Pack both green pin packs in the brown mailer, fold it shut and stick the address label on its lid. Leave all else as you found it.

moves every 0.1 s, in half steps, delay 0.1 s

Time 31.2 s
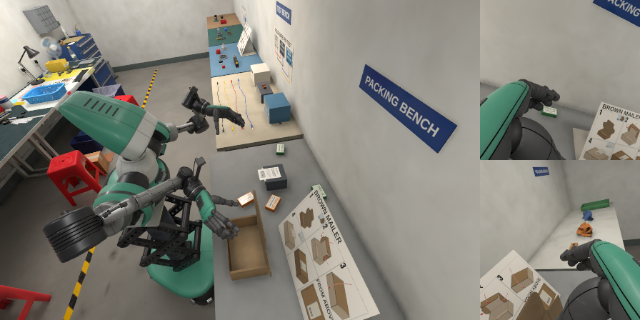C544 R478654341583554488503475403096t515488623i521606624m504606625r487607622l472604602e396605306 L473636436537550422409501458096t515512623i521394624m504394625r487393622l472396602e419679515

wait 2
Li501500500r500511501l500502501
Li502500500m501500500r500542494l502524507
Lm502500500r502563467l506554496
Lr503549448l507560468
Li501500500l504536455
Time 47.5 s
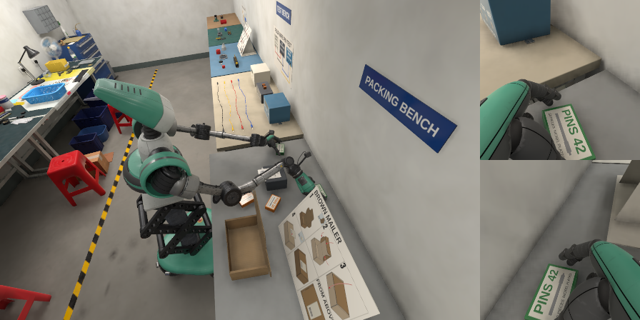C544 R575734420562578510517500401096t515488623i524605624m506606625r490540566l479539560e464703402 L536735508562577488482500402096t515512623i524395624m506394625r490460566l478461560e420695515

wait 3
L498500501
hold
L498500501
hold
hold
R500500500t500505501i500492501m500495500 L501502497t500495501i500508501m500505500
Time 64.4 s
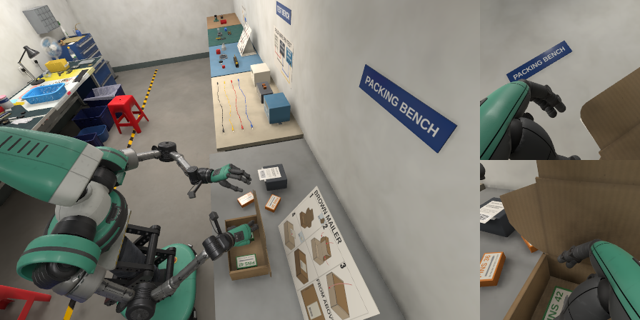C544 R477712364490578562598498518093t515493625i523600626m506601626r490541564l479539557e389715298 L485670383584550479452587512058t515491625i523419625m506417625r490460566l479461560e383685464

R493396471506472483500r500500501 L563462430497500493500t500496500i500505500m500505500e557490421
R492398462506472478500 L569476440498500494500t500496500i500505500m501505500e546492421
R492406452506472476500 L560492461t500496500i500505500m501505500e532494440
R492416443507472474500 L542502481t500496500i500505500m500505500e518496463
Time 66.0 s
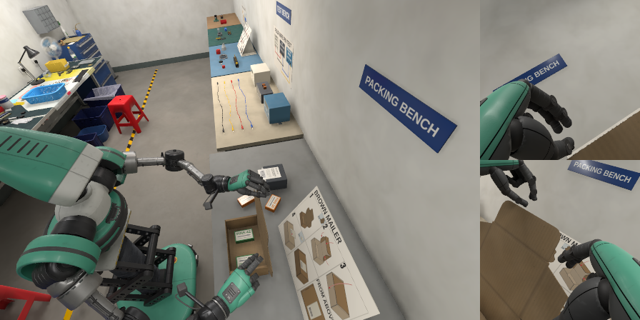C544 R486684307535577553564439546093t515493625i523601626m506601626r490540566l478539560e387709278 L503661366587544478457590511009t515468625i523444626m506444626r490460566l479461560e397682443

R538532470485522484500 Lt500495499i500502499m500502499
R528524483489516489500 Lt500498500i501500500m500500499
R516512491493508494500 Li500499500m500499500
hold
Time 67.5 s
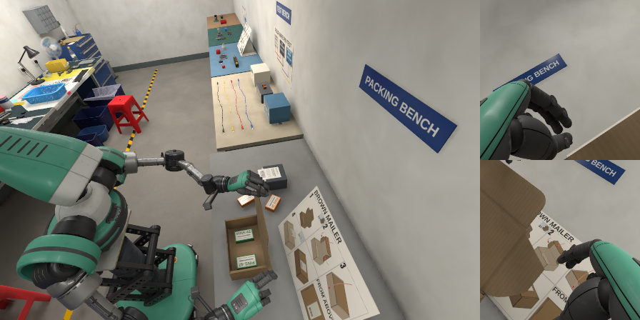C544 R496691299552577536564436543086t515497625i523597626m506599626r490540566l478539560e385711279 L502662365587544478457590511004t515463625i523444625m506444625r490460566l479461560e397682443

Rt500503500i501500500m500499500 L473512498
Ri500501500m500499500 L468514495
Rt500503500i500500499m500498500 L464512495
R500498500t500511500i500494500m500493499r500500498l501501498 L457516495t500501500
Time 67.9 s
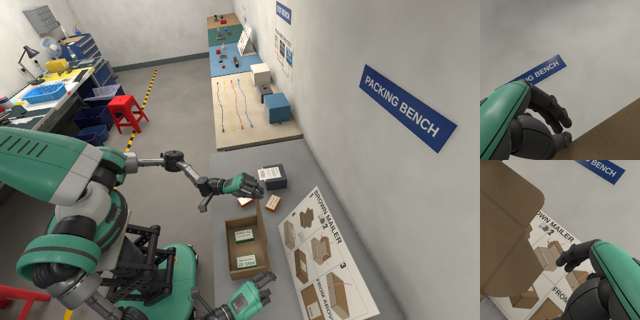C544 R496691299552577537564436543075t515502625i524592626m506592626r490540566l478539560e385711279 L497664365587544478457590511001t515461624i523444625m506444625r490460566l479461560e395685445

Rt500518499i500492500m500491499r500500497 L453524495e483518517
Rt500499500i500499500m500499500r500500501l500500501 L452536493t500506501e481520518
R500500500t500491500m500503501 L454546492501500504500t500510502
Rm500504500 L461562494503500507500t499514504i500501500
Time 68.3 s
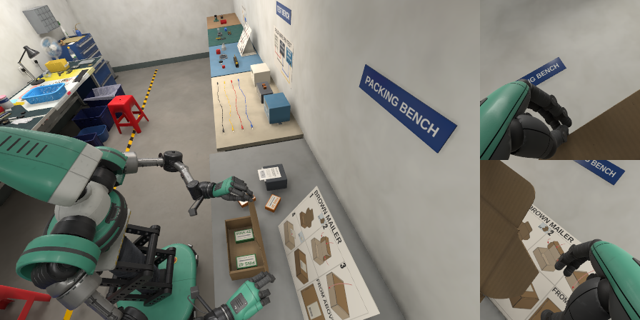C544 R495691299552577537564436543060t515512625i524587626m506586625r490540565l479539559e385711279 L486667364588543478458590510000t516451620i524443626m507443626r490460566l479461560e391688448

L470576495504500509500t499519506
L483590496503500512500t499525508
L495586498503500512500t499526507e482524503
L497568499501500508500t499519504e487516501
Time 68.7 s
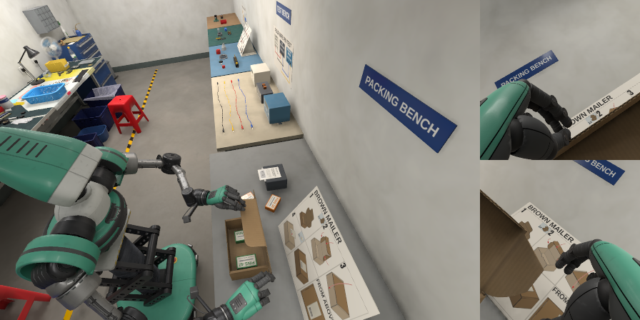C544 R495691299552577536564436543070t515504625i524589625m506589625r490540566l478539560e385711279 L480680363585548478453588512003t516461624i524444626m506444626r490460566l479461560e387694450

L492552501502500506500
L469528504502500506500
L448504510502498506500t498508502
L438498529502498506500t498504501
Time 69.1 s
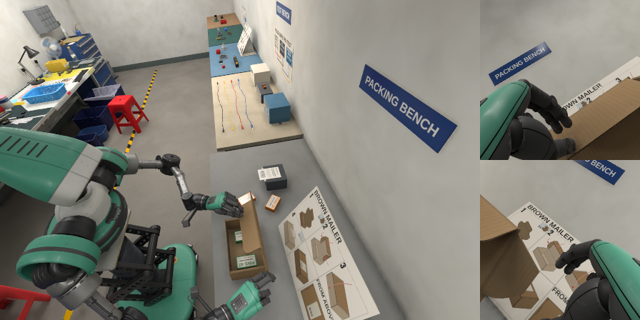C544 R495691299552577537564436543070t515504625i524589625m506589625r490540566l478539560e385711279 L475688363583552479450586513013t515472626i524444626m506444625r490460566l479461560e384697452

L445506552502500506500t499496500e459490559
L465516581502500506500t501489498e448480575
L490520599500502504500t501489498e440472578
L515524608500506504500t501493498e441468573
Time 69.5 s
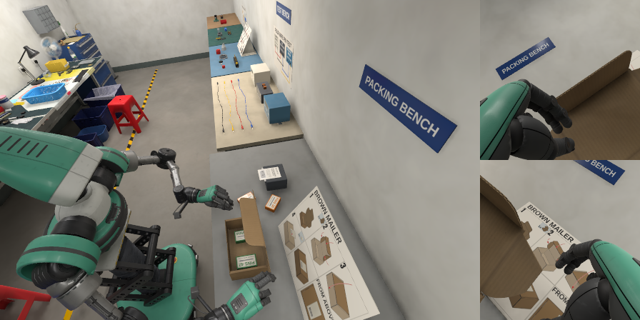C544 R496691299552577537564436543070t515504625i524589625m506589625r490540566l478539560e385711279 L466690376581555480447583514009t515467626i524444626m506444625r490460566l479461560e376696463

L531524606501510502500e445466561
L538526606501510502500e450470548
L538522601501510502500t500499500e456474537
L530520585501510502500
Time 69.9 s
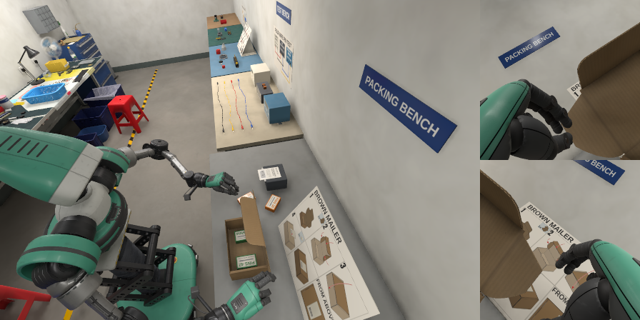C544 R496691299552577536564436543070t515504625i524589625m506589625r490540566l478539560e385711279 L472695397579556475446583517004t515463625i524444626m506444625r490460566l479461560e364689476

L523514562
L511508532501502502500
L504502509
L500500500500500500500
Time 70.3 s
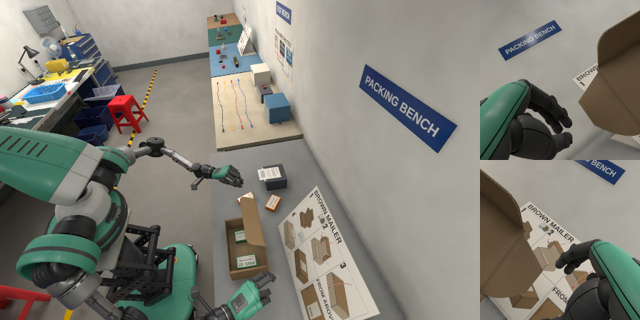C544 R496691299552577536564436543070t515504625i524589625m506589625r490540566l478539560e385711279 L476698408577558472446582520003t515462625i524444626m506444625r490460566l479461560e359687479

L500500500
hold
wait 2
L501498497
hold
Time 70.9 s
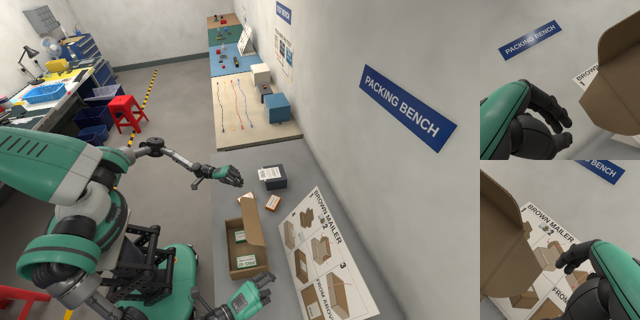C544 R496691299552577536564436543070t515504625i524589625m506589625r490540566l478539560e385711279 L476698408577557472446582520003t515462625i524444626m506444625r490460566l479461560e359687479

hold
hold
R517504510500498500500 L514504497500504500500
R537508522500494500500 L532512494500506500500
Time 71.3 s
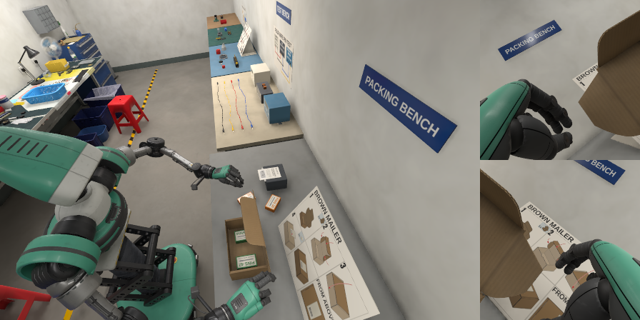C544 R496691299552577536564436543070t515504625i524589625m506589625r490540566l478539560e385711279 L476698408577557472446582520003t515462625i524444626m506444625r490460566l479461560e360687479

R562514538500488500500 L552522490500508500500
R578518549498486501500 L566528487500510500500
R577520553498488501500 L572528480500508500500
R568518552500492500500 L569522474500504500500
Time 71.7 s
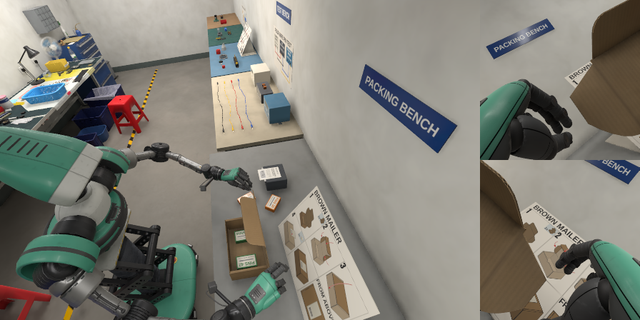C544 R511695309548578541560437549070t515504625i524589625m506589625r490540566l478539560e397703285 L490703404575557467448582523003t515462625i524444626m506444625r490460566l479461560e369694470

R551514547 L556514473
R534508536 L541508477
R507502519498506501500 L512504482499498498500
R484498509496508501500 L487504484499494498500e499500503
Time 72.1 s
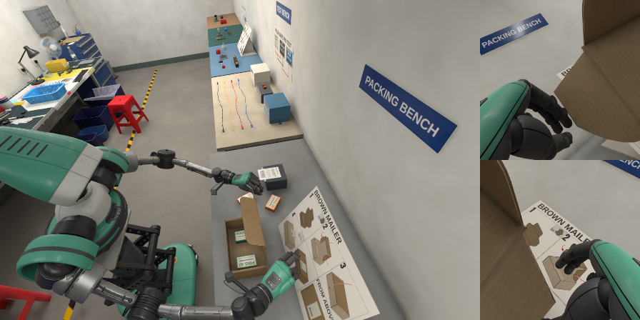C544 R518697316548578541560437550070t515504625i524589625m506589625r490540566l478539560e403698290 L498706399575557466448582523003t515462625i524444626m506444625r490460566l479461560e376697462

R465498503497510503500 L468506485500492500500e488496518
R456496503497510503500 L461504483500490500500
R454494510496512506500 L456506477500490500500
R455490518496512506500 L453504467502488499500
